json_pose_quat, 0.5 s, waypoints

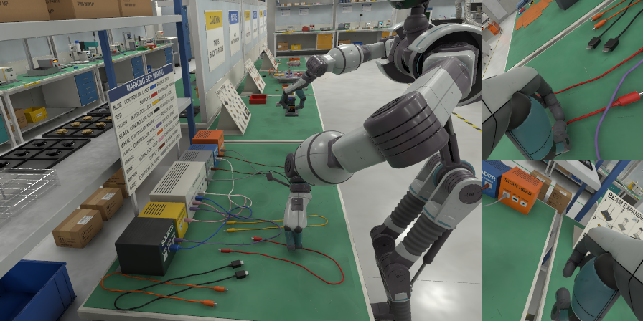R 495 -493 187, 0 0 -100, 99 -17 0, 10, tips 24 37 133, 26 80 136, 8 54 93. L 488 413 1, 0 0 -100, 0 -100 0, 0, tips 25 -48 132, 28 -69 134, 9 -54 87. Base. Camera 493 1275 675, 15 -90 -40, -99 -14 -5
{"right": {"position": [0.495, -0.493, 0.187], "rotation": [0.001, -0.763, -0.646, 0.000], "gripper": 0.010, "thumb": [0.024, 0.037, 0.133], "index": [0.026, 0.080, 0.136], "middle": [0.008, 0.054, 0.093]}, "left": {"position": [0.488, 0.413, 0.001], "rotation": [0.001, 1.000, 0.002, -0.001], "gripper": 0.000, "thumb": [0.025, -0.048, 0.132], "index": [0.028, -0.069, 0.134], "middle": [0.009, -0.054, 0.087]}, "base": [0.000, 0.000, 0.000]}

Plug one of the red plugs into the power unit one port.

{"right": {"thumb": [0.024, 0.036, 0.133], "index": [0.027, 0.081, 0.135]}, "left": {"gripper": 0.013, "thumb": [0.024, -0.034, 0.133], "index": [0.026, -0.080, 0.135], "middle": [0.009, -0.055, 0.093]}}
